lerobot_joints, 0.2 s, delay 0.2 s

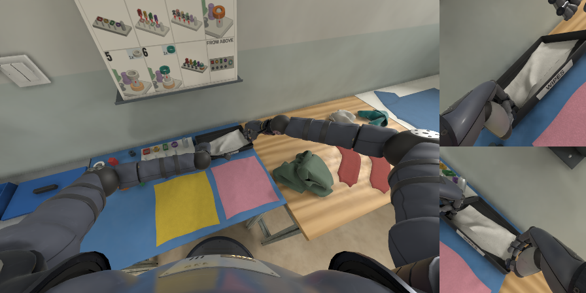R joints 78 43 -102 91 55 -32 39, 613 -145 102, 6 7 -100, 87 49 9, 12, tips 15 33 124, 21 60 125, 4 60 125, -12 61 122, -28 63 109. L joints 50 25 -86 93 5 -71 87, 562 64 18, 17 1 -99, -98 -8 -17, 0, tips 21 -44 80, 17 -48 125, 6 -43 74, -10 -40 66, -23 -38 60. Torso joints 755. Base. Head 0 52. Camera 125 0 660, 62 0 -79, 0 -100 0
{"right_j1.pos": 77.5, "right_j2.pos": 42.7, "right_j3.pos": -102.1, "right_j4.pos": 90.6, "right_j5.pos": 55.3, "right_j6.pos": -31.6, "right_j7.pos": 38.6, "right_grip.pos": 12, "right_thumb_x.pos": 14.9, "right_thumb_y.pos": 33.5, "right_thumb_z.pos": 124.1, "right_index_x.pos": 20.7, "right_index_y.pos": 60.4, "right_index_z.pos": 125.4, "right_middle_x.pos": 4.1, "right_middle_y.pos": 60.2, "right_middle_z.pos": 125.0, "right_ring_x.pos": -12.5, "right_ring_y.pos": 61.2, "right_ring_z.pos": 121.7, "right_little_x.pos": -27.6, "right_little_y.pos": 63.0, "right_little_z.pos": 109.4, "left_j1.pos": 50.1, "left_j2.pos": 25.2, "left_j3.pos": -85.6, "left_j4.pos": 93.1, "left_j5.pos": 5.3, "left_j6.pos": -71.4, "left_j7.pos": 87.4, "left_grip.pos": 0, "left_thumb_x.pos": 21.0, "left_thumb_y.pos": -44.5, "left_thumb_z.pos": 80.0, "left_index_x.pos": 17.1, "left_index_y.pos": -48.1, "left_index_z.pos": 124.6, "left_middle_x.pos": 6.2, "left_middle_y.pos": -43.4, "left_middle_z.pos": 74.2, "left_ring_x.pos": -10.2, "left_ring_y.pos": -39.9, "left_ring_z.pos": 66.3, "left_little_x.pos": -22.7, "left_little_y.pos": -38.3, "left_little_z.pos": 59.6, "t1.pos": 755.4, "forward.pos": 0.0, "left.pos": 0.0, "turn_left.pos": 0.0, "pan.pos": 0.0, "tilt.pos": 52.0}

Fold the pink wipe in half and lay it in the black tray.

{"right_j1.pos": 77.6, "right_j2.pos": 42.7, "right_j3.pos": -102.1, "right_j4.pos": 90.6, "right_j5.pos": 55.3, "right_j6.pos": -31.6, "right_j7.pos": 38.6, "right_grip.pos": 12, "right_thumb_x.pos": 14.7, "right_thumb_y.pos": 33.5, "right_thumb_z.pos": 124.1, "right_index_x.pos": 21.2, "right_index_y.pos": 60.0, "right_index_z.pos": 125.9, "right_middle_x.pos": 4.1, "right_middle_y.pos": 60.3, "right_middle_z.pos": 125.2, "right_ring_x.pos": -12.5, "right_ring_y.pos": 61.1, "right_ring_z.pos": 121.7, "right_little_x.pos": -27.5, "right_little_y.pos": 63.0, "right_little_z.pos": 109.4, "left_j1.pos": 52.0, "left_j2.pos": 25.9, "left_j3.pos": -83.7, "left_j4.pos": 95.9, "left_j5.pos": 8.2, "left_j6.pos": -74.2, "left_j7.pos": 85.1, "left_grip.pos": 0, "left_thumb_x.pos": 21.7, "left_thumb_y.pos": -43.6, "left_thumb_z.pos": 81.0, "left_index_x.pos": 17.0, "left_index_y.pos": -48.1, "left_index_z.pos": 124.5, "left_middle_x.pos": 6.1, "left_middle_y.pos": -43.2, "left_middle_z.pos": 74.3, "left_ring_x.pos": -9.6, "left_ring_y.pos": -39.6, "left_ring_z.pos": 67.0, "left_little_x.pos": -22.6, "left_little_y.pos": -38.3, "left_little_z.pos": 59.5, "t1.pos": 755.3, "forward.pos": 0.0, "left.pos": 0.0, "turn_left.pos": 0.0, "pan.pos": 0.0, "tilt.pos": 52.0}
